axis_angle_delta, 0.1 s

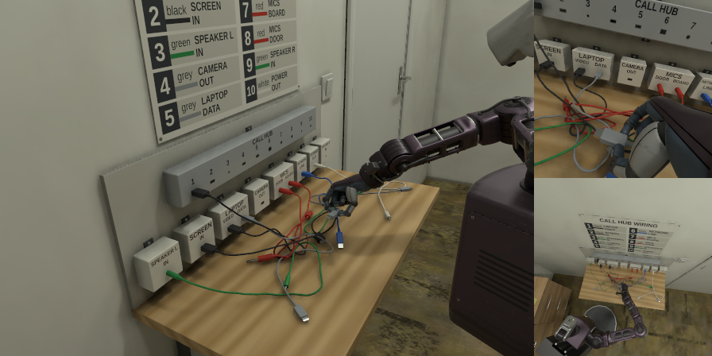R 507 -65 945, -10 48 -87, 98 20 0, 6, tips 15 26 91, 15 51 92, 5 38 53, -9 36 47, -18 35 42. Base. Camera -138 519 1422, 78 -48 -40, -54 -84 -5

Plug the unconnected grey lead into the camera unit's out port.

position: 0.0 -0.2 0.0; rotation: 0.89 0.30 -0.34 0.1; gripper: 0.0; thumb: 0.2 2.3 -1.6; index: 0.5 -2.3 -1.8; middle: 0.0 0.0 0.0; ring: 0.0 0.0 0.0; little: 0.0 0.0 0.0
base: 1.2 4.9 -5.3
